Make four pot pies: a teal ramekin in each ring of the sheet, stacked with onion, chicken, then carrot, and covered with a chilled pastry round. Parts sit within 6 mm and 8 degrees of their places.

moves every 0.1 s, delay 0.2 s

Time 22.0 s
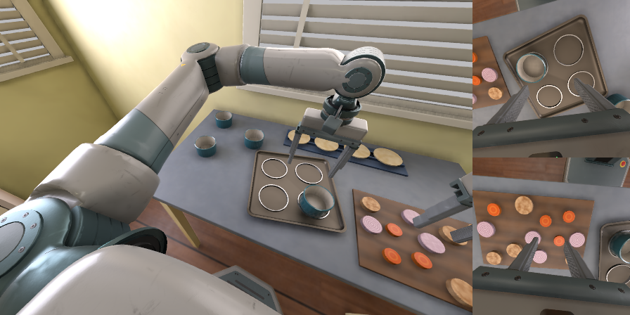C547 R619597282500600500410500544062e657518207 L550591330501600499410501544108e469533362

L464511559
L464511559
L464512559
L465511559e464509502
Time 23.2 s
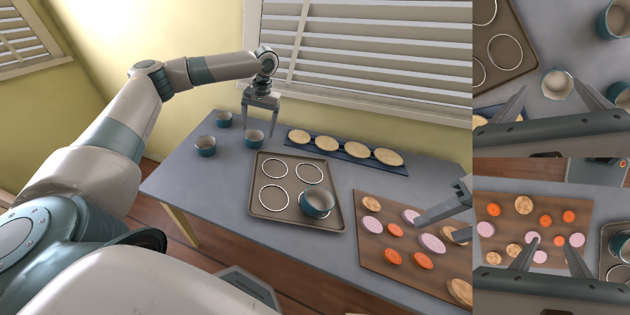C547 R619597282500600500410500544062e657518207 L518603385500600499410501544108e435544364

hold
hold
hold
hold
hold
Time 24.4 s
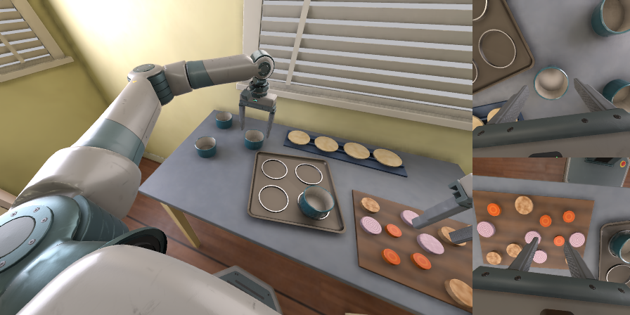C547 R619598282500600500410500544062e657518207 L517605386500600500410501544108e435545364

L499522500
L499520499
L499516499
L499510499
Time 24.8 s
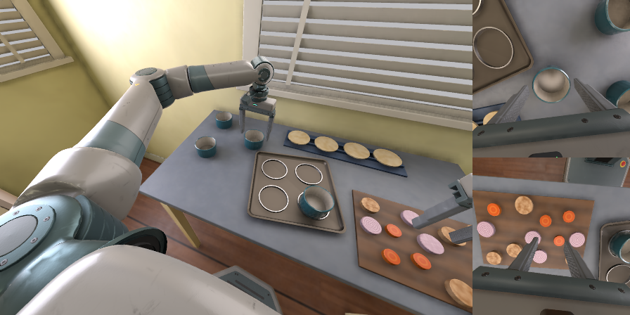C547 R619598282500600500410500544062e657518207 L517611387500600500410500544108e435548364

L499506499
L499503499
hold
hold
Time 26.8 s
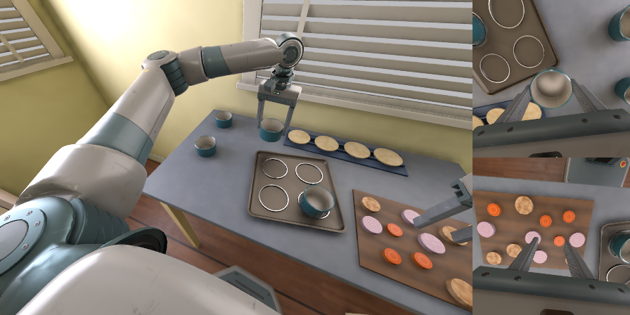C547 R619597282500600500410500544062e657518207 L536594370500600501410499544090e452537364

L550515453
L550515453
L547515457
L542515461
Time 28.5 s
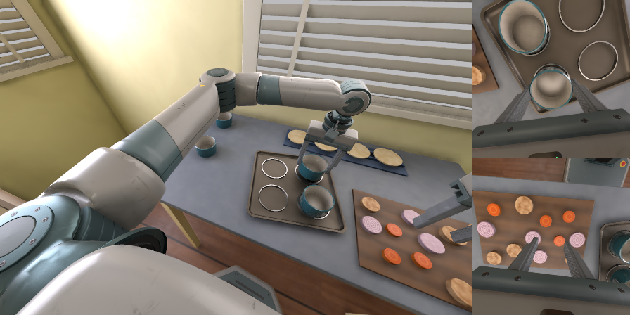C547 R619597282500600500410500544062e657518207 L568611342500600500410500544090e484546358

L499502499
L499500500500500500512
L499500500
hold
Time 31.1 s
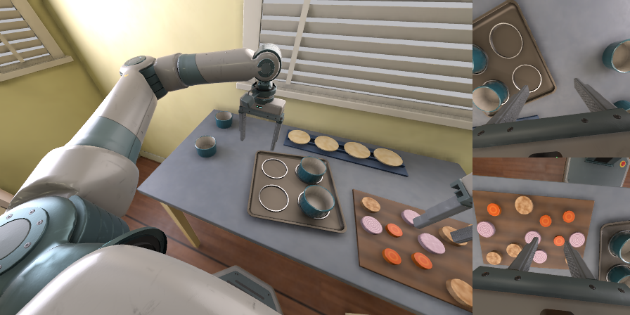C547 R619597282500600500410500544062e657518207 L511596359500600500410500544108e427540363

L437508519
L437508519
L436508519
L438507519e447505475
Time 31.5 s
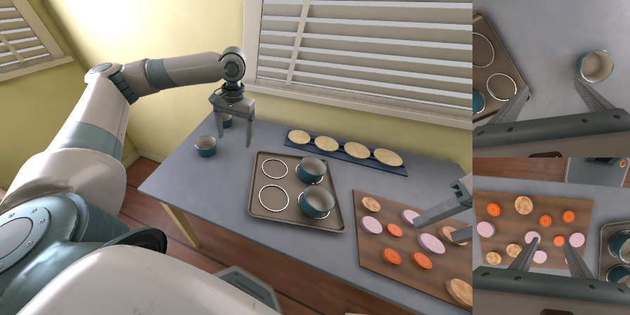C547 R619597282500600500410500544062e658518207 L490599366500600500410501544108e406544357

L443508517e455503476
L452508514
L465509510
L477508506
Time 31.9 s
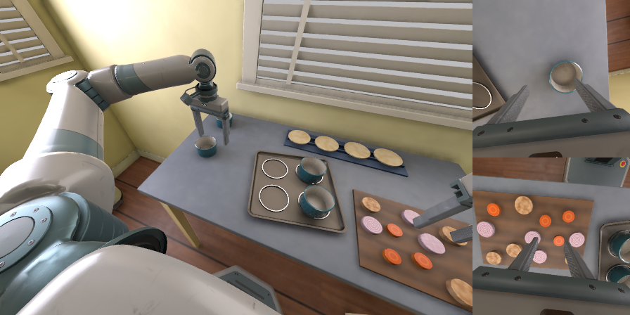C547 R619597282500600500410500544062e658518207 L470602372501600500410501544108e389545348

L488505503
hold
hold
hold
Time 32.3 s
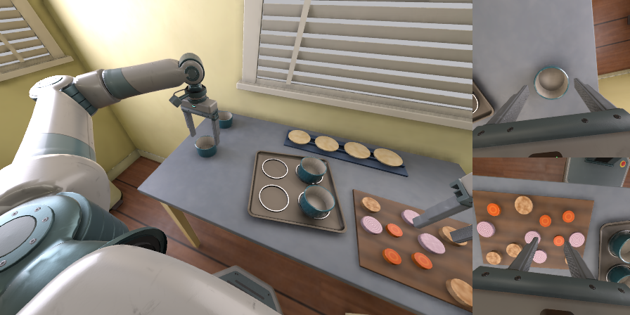C547 R619597282500600500410500544062e658518207 L464604374500600500410500544108e384546345

L500505499
L500512499
L500520499
L500522499
L500520499
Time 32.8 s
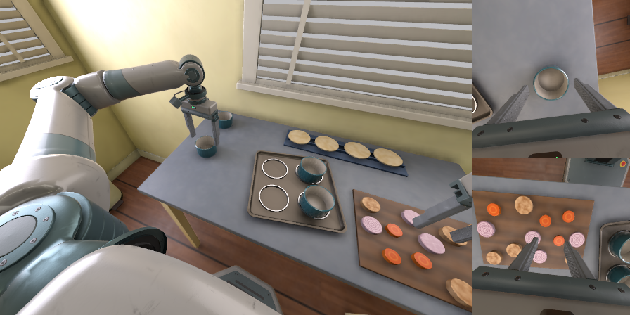C547 R619597282500600500410500544062e658518207 L464607374500600500410500544108e384548345

L499516499
L500511499
L500506499
L500503499
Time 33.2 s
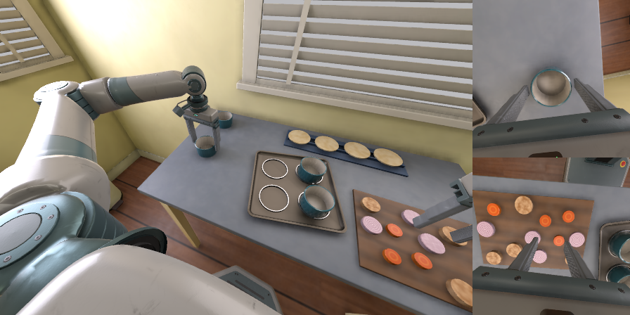C547 R619597282500600500410500544062e658518207 L464614374500600500410500544108e384550345

hold
hold
L499499499501500500478
hold
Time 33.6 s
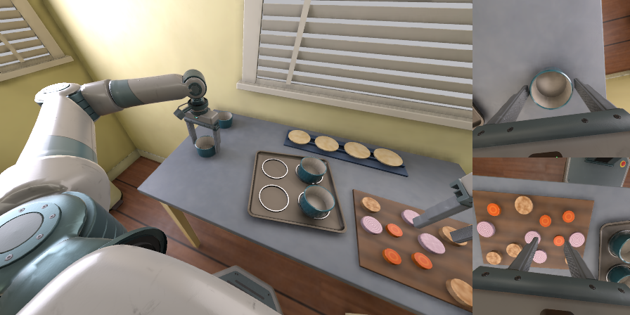C547 R619597282500600500410500544062e658518207 L464615374500600500410500544108e384550345

hold
L500499500
L500497500500500500493
L500488500
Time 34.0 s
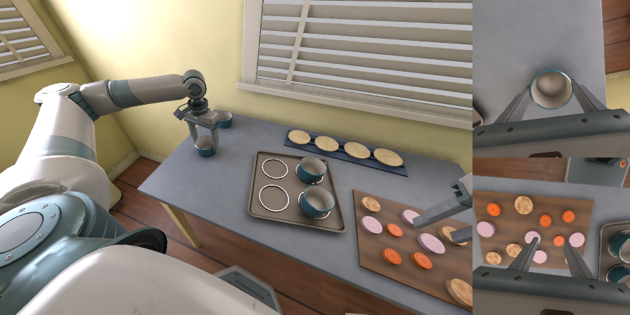C547 R619597282500600500410500544062e658518207 L464615374500600500410500544091e384550344

L500476499
L502460497
L505449494
L515448485e515477509
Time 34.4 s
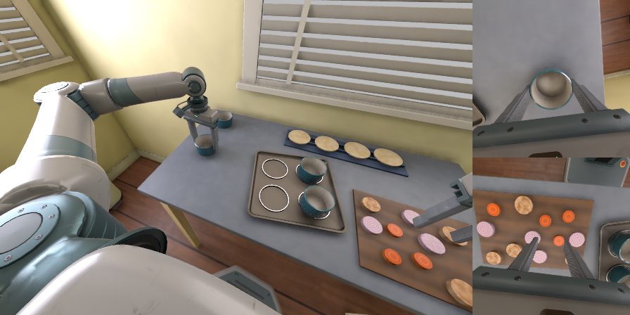C547 R619597282500600500410500544062e658518207 L464611374500600500410500544091e384548345

L526455475e521479513
L537472465e529483517
L544489459
L547502456
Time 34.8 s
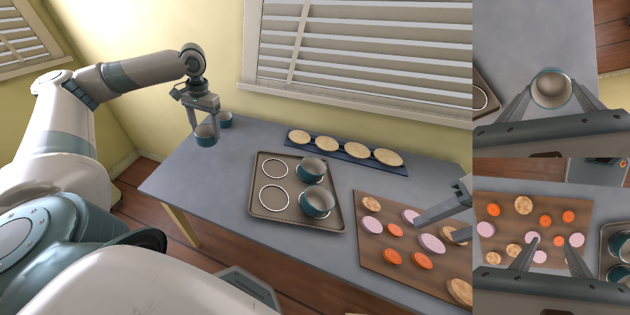C547 R619597282500600500410500544062e658518207 L470594369500600501410500544091e390541348

L548508455
L549509454
L549510454
L549510454
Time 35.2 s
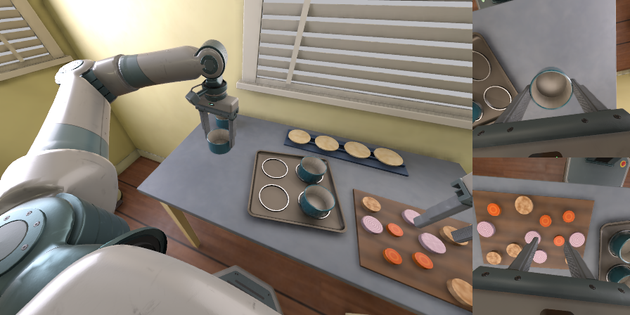C547 R619597282500600500410500544062e658518207 L486594354499600501410499544091e405540356

L548510454
L548510454
L548510454e566499511
L548510455
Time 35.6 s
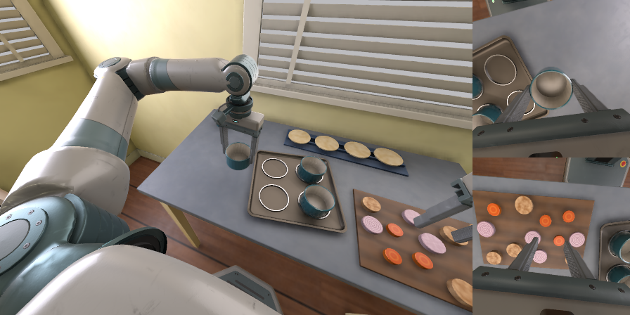C547 R619597282500600500410500544062e657518207 L503598339499600501410499544091e426540363

L547510456
L542510460
L536510465
L526509475
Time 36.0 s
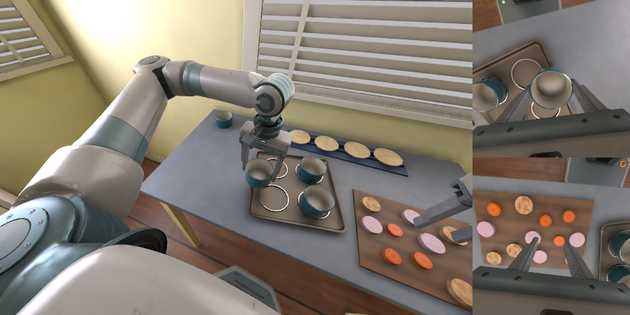C547 R619597282500600500410500544062e657518207 L520603324499600501410499544091e450540365

L516508483
L507505491
hold
hold
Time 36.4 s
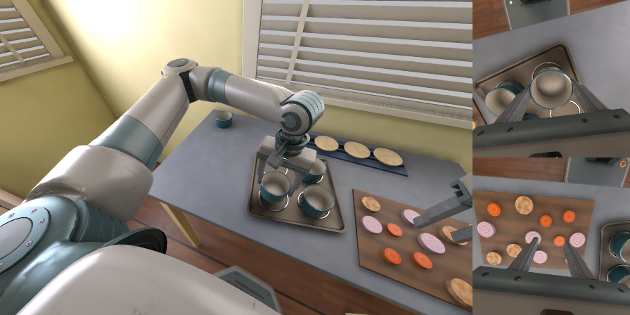C547 R619597282500600500410500544062e657518207 L529606316499600500410499544091e460542364

hold
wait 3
L498499501
hold
hold
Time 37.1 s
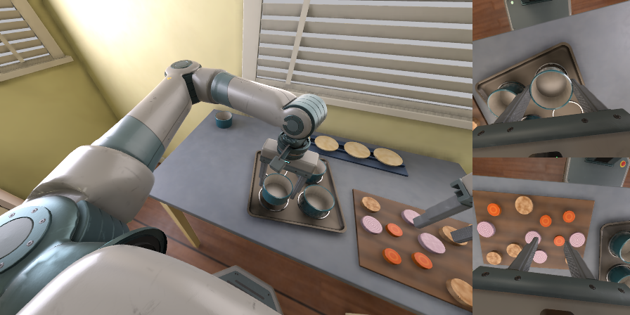C547 R619597282500600500410500544062e657518207 L530607315500600500410500544091e461542364

hold
hold
L499508499
L499516498
L498520498
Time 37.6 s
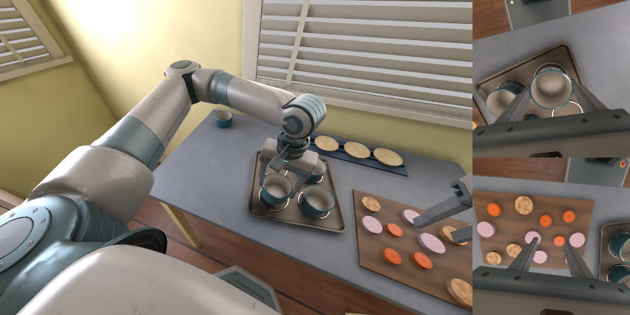C547 R619597282500600500410500544062e657518207 L530607316500600500410500544091e461543364

L498516499
L499510500
L499506499
hold
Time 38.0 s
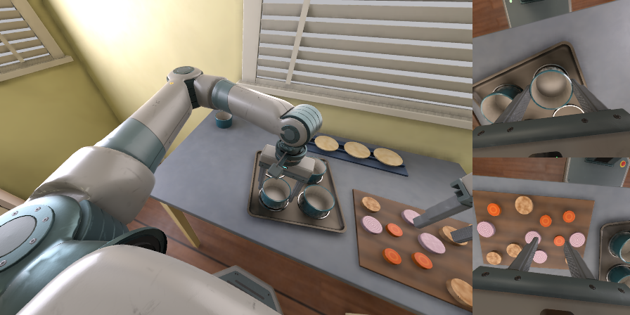C547 R619597282500600500410500544062e657518207 L530612315500600500410500544091e461547364

L499501499500500500512
hold
hold
hold
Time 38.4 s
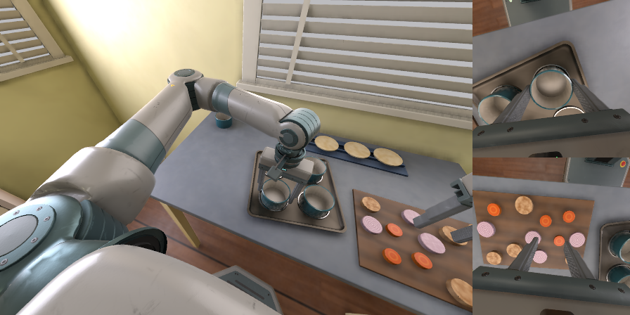C547 R619597282500600500410500544062e657518207 L530614315500600500410500544103e461548364

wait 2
L498488500
L498476500
L498460501
L497451504
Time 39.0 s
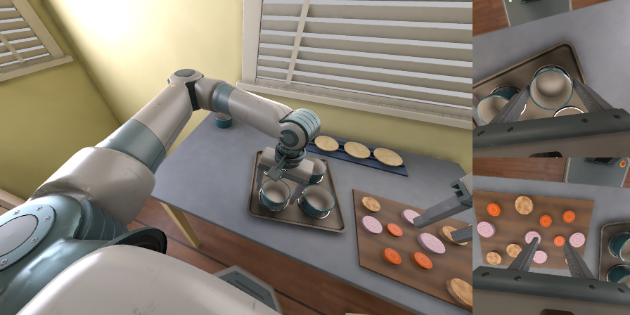C547 R619597282500600500410500544062e657518207 L530613315500600500410500544103e461546364

L492448515
L486452528500500500506
L480467542
L475484552
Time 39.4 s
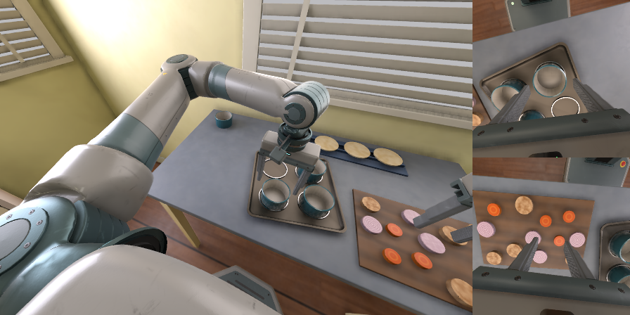C547 R619597282500600500410500544062e657518207 L528597318500600500410500544103e456535364

L473498558
L472504560
L472506560
L472507560e458510497
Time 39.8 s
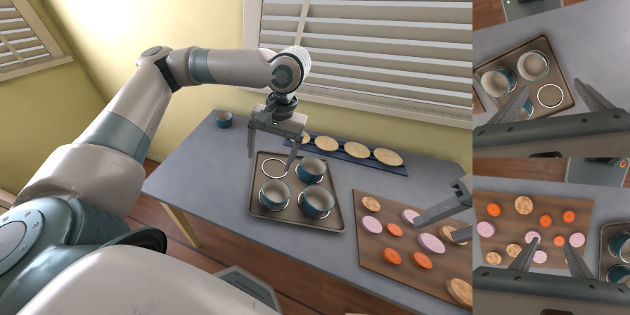C547 R619597282500600500410500544062e657518207 L520591336500600500410500544109e439536364

L472507560e464508496
L472507560e467506495
L472506559
L473507560
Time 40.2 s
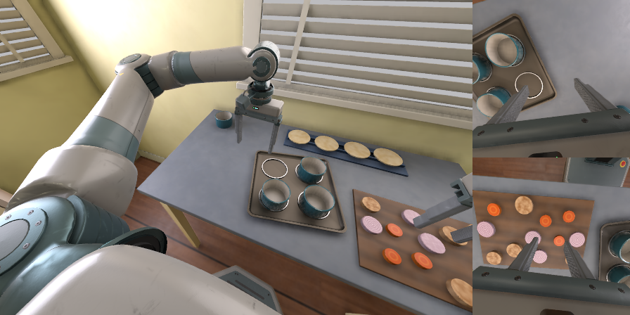C547 R619597282500600500410500544062e657518207 L511594357500600499410500544109e426540363

L473506559
L473507559
L472506560
L473507560
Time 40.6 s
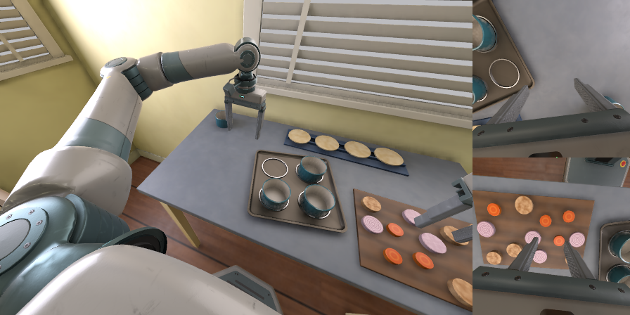C547 R619596282500600500410500544062e657518207 L502596377500600499410500544109e419541361

L473507560
L474507559e503501501
L474506559
L474506558
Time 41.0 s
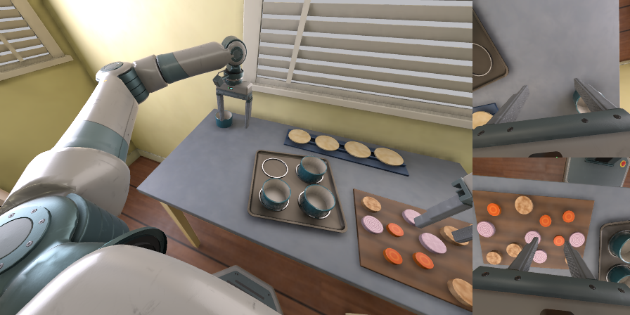C547 R619596282500600500410500544062e657517207 L492598398500600499410500544109e417543360

L476507553
L480508545
L486508533
L491507521
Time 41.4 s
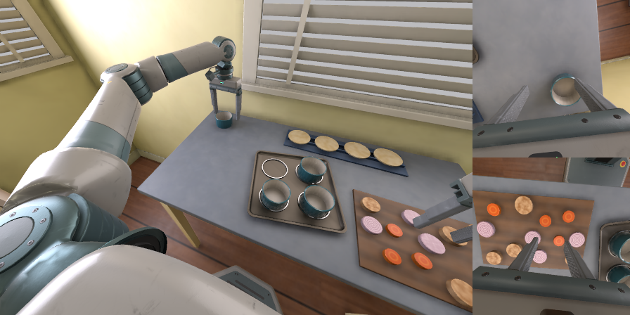C547 R619597282500600500410500544062e658518207 L483602418500600499410500544109e420544361

L496505511
hold
hold
hold
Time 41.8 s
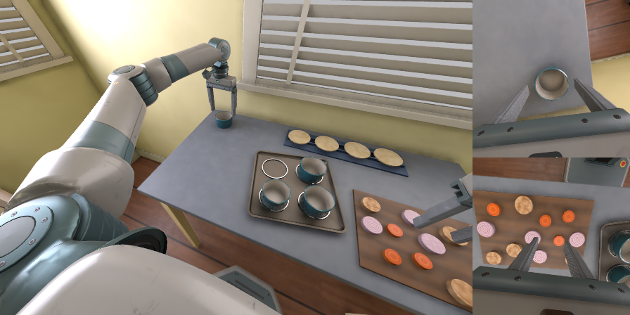C547 R619597282500600500410500544062e658518207 L480604425500600500410500544109e422545362

hold
hold
hold
L501498498
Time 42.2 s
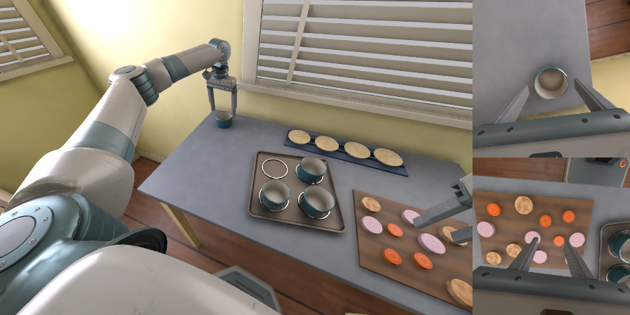C547 R619597282500600500410500544062e658518207 L480605425500600500410500544109e423545362

hold
hold
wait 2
L499505500
L499512501
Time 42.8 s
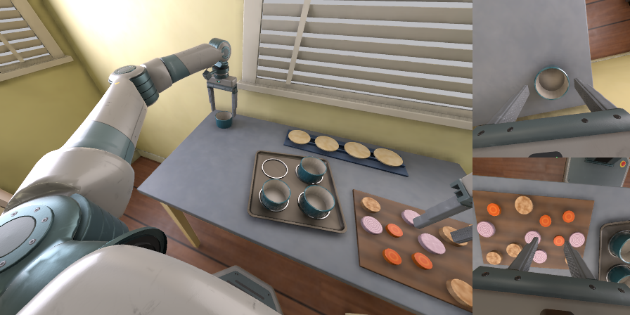C547 R619597282500600500410500544062e658518207 L480604425500600500410500544109e423545362

L499520501
L500523500
L500521499
L500516499
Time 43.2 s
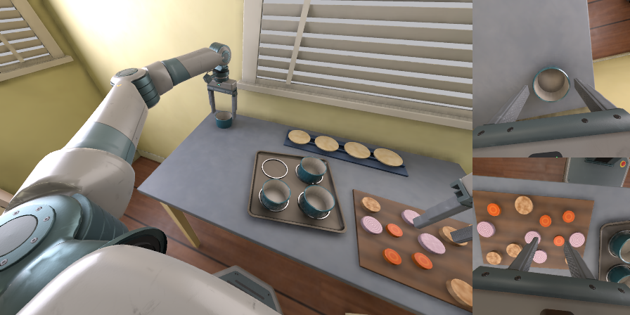C547 R619597282500600500410500544062e658518207 L480610426500600500410500544109e423548362

L499510499
L499506499
hold
hold
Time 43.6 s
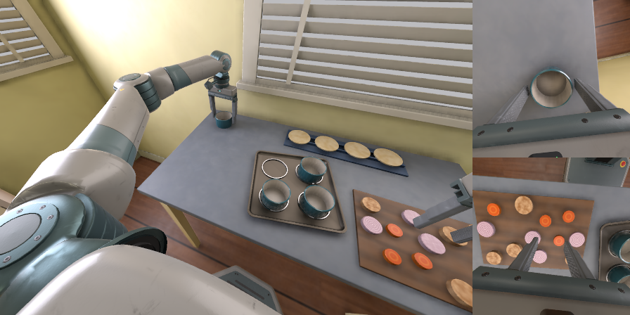C547 R619597282500600500410500544062e658518207 L480615425500600500410500544109e423551362

L500499499500500500477
hold
hold
hold
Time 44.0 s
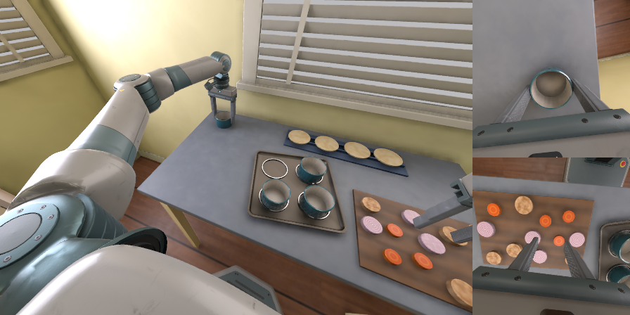C547 R619597282500600500410500544062e658518207 L480615426500600500410500544091e423551362

L499497499
L499488499500500500493e503491501
L500476498
L501460497
L503450494
L509445486
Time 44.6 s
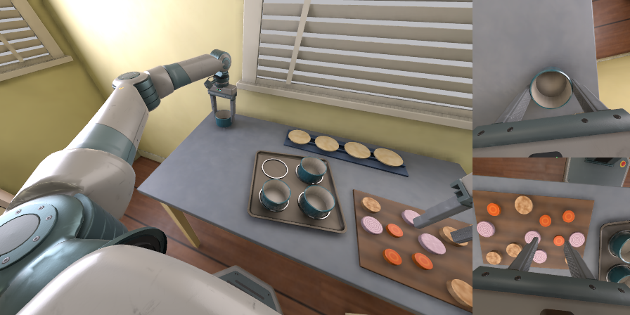C547 R619597282500600500410500544062e658518206 L480611425500600500410500544091e423547362

L516449476
L524465463
L531483454e502493500
L534498448e501500500
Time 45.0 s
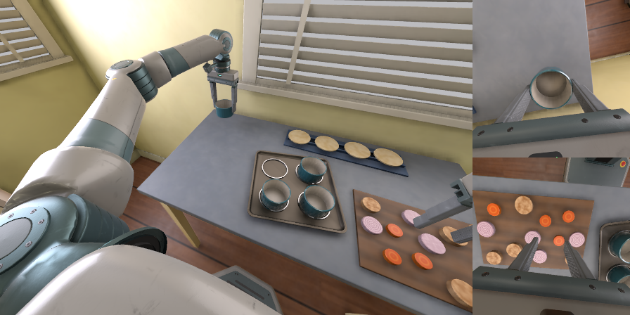C547 R619597282500600500410500544062e658518207 L484594420500600501410500544091e423540362

L536506446e504504501
L537510445e508506502
L537511445e513506503
L537511445e515505503
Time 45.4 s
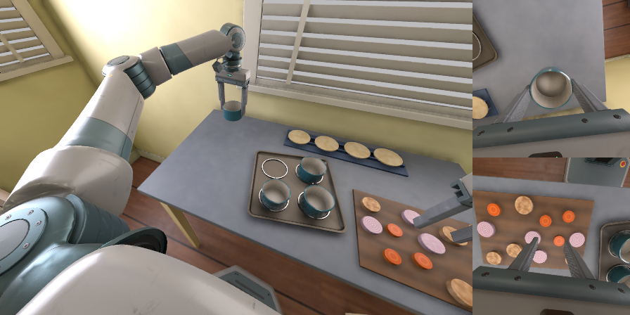C547 R619597282500600500410500544062e658518207 L496593403499600501410499544091e423540362

L537510446
L537510446
L537511446
L536511446
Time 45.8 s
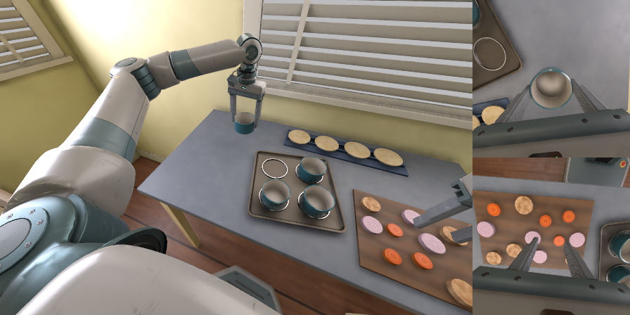C547 R619597282500600500410500544062e657518207 L509596385499600501410499544091e429541363

L536510446
L536510446e534505503
Re500500502 L536510447e537504502
L532511452e537503500
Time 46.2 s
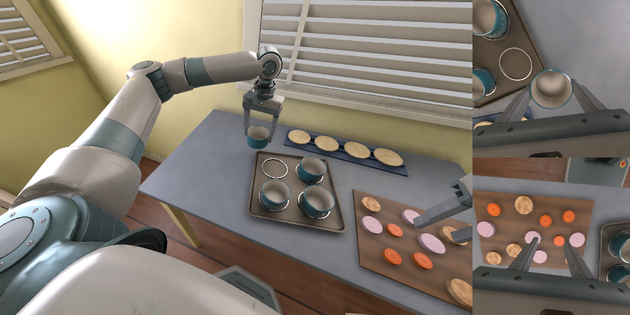C547 R619597282500600500410500544062e657518207 L522600367499600501410499544091e440544365

Re500504501 L527511459
L519508470e525505499
Re500496504 L512506480
L505506489
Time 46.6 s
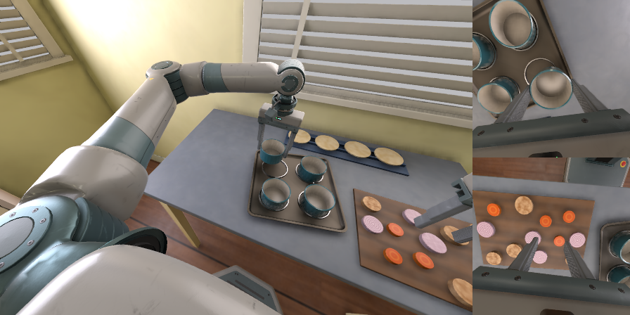C547 R619596282500600500410500544062e657517207 L533604352499600500410499544091e451543365

hold
hold
hold
hold
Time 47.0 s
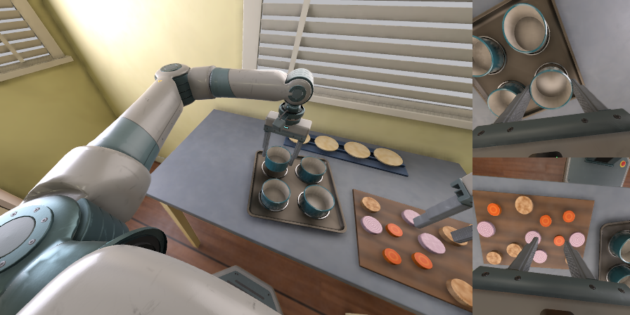C547 R619597282500600500410500544062e657518207 L536607348500600500410500544091e453545365

hold
hold
L497499500
hold
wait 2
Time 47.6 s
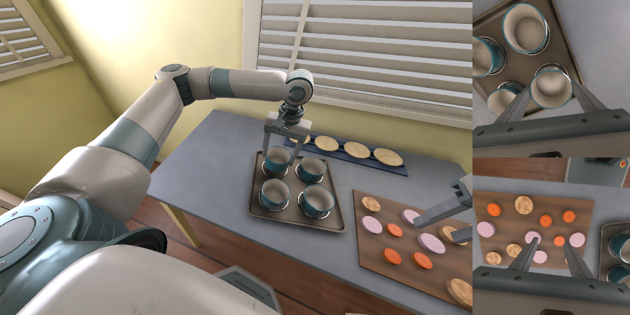C547 R619597282500600500410500544062e657518207 L536607348500600500410500544091e453545365

hold
L499508500
L499516500
L499520500
L499516499
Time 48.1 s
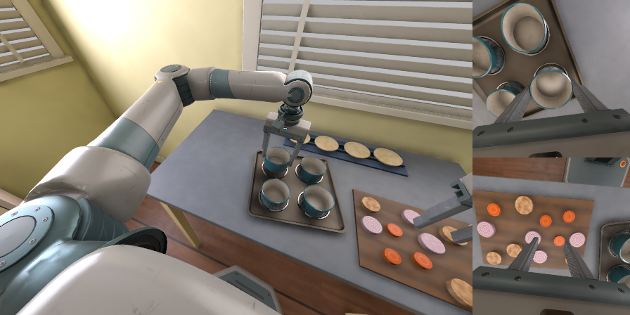C547 R619597282500600500410500544062e657518207 L536609348500600500410500544091e453546365

L499511499
L498505499
L498502499
L498501500500500499512
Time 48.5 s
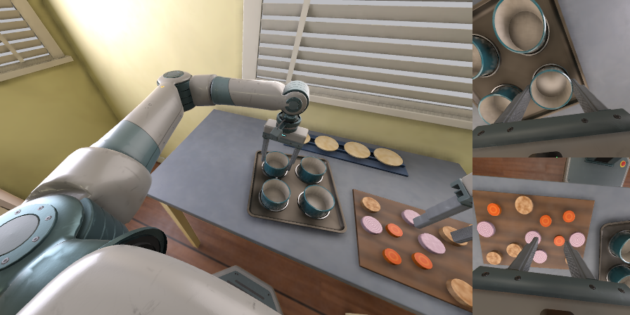C547 R619597282500600500410500544062e657518207 L536614348500600500410500544091e453550365

L499500500
hold
hold
hold
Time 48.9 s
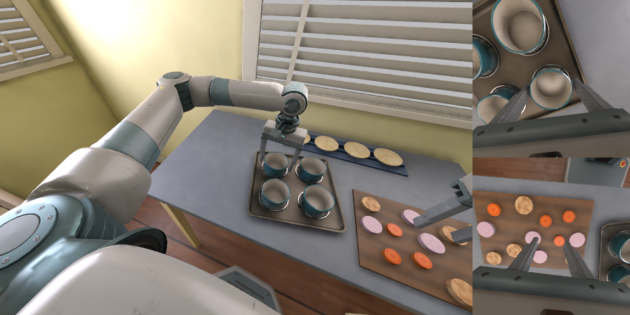C547 R619597282500600500410500544062e657518207 L536614348500600500410500544103e452550365

hold
R493502502500505500500 L498489499
R487506506500509500500 L498477499
R478512511500514500500 L497461500
R472516514500517500500 L494451502
R468519516500519500500 L485447506
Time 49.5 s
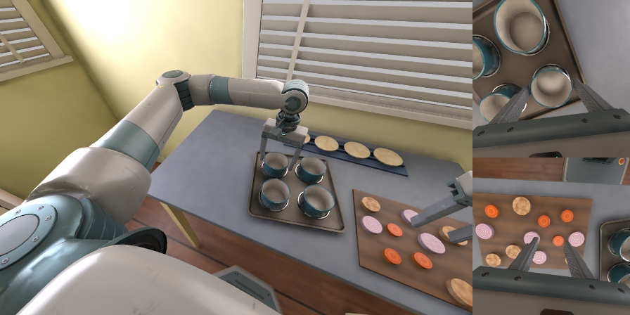C547 R617598283500600500413500550062e657517211 L535610348500600500410500544103e452546365

R466520517500519500500e492492544 L473450512
R469519516501519500500 L459463518
R473518514501519500500 L448478523
R480515509501516500500 L442491525
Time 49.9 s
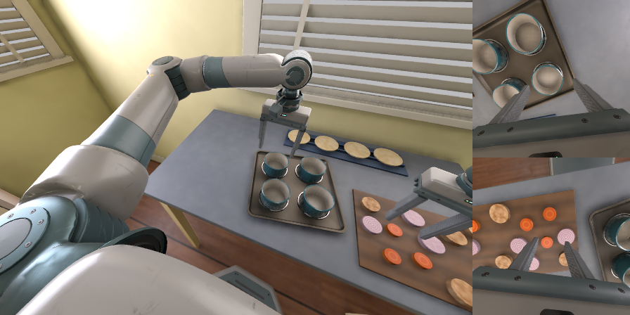C547 R607605289500600499426501567062e654514225 L530593351501600500410500544103e444538364

R487511506500513500500 L440498526
L440501526
R498502501 L440501527e444505488
L440502527e447505486
